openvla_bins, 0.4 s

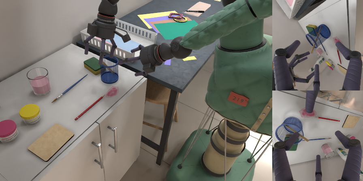R -145 -125 873, -23 87 44, 21 48 -85, 102. L -30 -112 913, -75 14 65, 46 81 37, 102. Camera 656, 5 -74 -67

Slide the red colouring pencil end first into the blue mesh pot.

117 174 119 152 159 128 255 128 128 128 128 128 128 255
